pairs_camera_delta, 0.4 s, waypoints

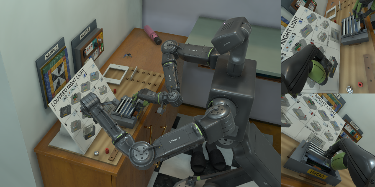R -26 60 1729, -52 50 69, -74 -67 -8, 0, tips 15 40 124, 24 53 126, 7 54 126, -10 43 56, -22 42 51. L -202 126 1544, -1 79 61, 18 60 -78, 0, tips 21 -44 80, 18 -46 124, 6 -44 74, -10 -40 66, -23 -39 60. Base. Camera 1181, 2 -80 -61

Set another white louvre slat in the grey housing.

R: position x=-3 y=+3 z=+3 rotation rx=+1.4 ry=-0.7 rz=+0.1 thumb thumb_x=+3 thumb_y=+22 thumb_z=-9 index index_x=-3 index_y=-11 index_z=-4 middle middle_x=-1 middle_y=-11 middle_z=-6 ring ring_x=+1 ring_y=-1 ring_z=+0 little little_x=+0 little_y=+0 little_z=+0 | L: position x=+0 y=+0 z=+0 thumb thumb_x=+1 thumb_y=-1 thumb_z=+0 index index_x=+0 index_y=-2 index_z=+0 middle middle_x=+0 middle_y=+1 middle_z=+0 ring ring_x=+0 ring_y=+0 ring_z=+0 little little_x=+0 little_y=+0 little_z=+0 | base forward=+0 left=+0 turn_left=+0.0
